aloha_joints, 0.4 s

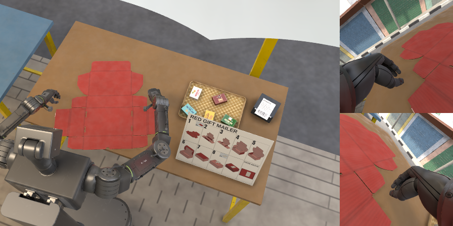R joints 52 31 -56 56 75 -36 -25, 678 -204 853, 15 10 -98, 83 53 17, 5, tips 13 29 105, 17 47 106, 4 47 105, -10 48 102, -24 49 92. L joints 3 48 -17 113 27 -50 41, 512 275 885, 21 -19 -96, -98 -7 -20, 12, tips 13 -26 105, 18 -51 106, 3 -52 105, -10 -52 102, -23 -53 92. Torso joints 771. Base. Camera -225 -482 2533, 45 8 -89, 26 -96 4
[0.053, 0.831, -0.289, 1.967, 0.474, -0.866, 0.715, 0.15, 0.013, -0.026, 0.105, 0.018, -0.051, 0.106, 0.003, -0.052, 0.105, -0.010, -0.052, 0.102, -0.023, -0.053, 0.092, 0.904, 0.537, -0.983, 0.972, 1.316, -0.630, -0.435, 0.07, 0.013, 0.029, 0.105, 0.017, 0.047, 0.106, 0.004, 0.047, 0.105, -0.010, 0.048, 0.102, -0.024, 0.049, 0.092, 0.771, 0.000, 0.000, 0.000]

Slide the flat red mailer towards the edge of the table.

[0.193, 0.681, -0.443, 1.866, 0.220, -1.025, 0.676, 0.00, 0.014, -0.043, 0.100, 0.018, -0.042, 0.103, 0.004, -0.047, 0.105, -0.010, -0.048, 0.102, -0.023, -0.049, 0.092, 0.903, 0.538, -0.983, 0.975, 1.315, -0.631, -0.433, 0.02, 0.012, 0.032, 0.104, 0.017, 0.047, 0.105, 0.004, 0.047, 0.105, -0.010, 0.047, 0.102, -0.024, 0.050, 0.092, 0.771, 0.000, 0.000, 0.000]
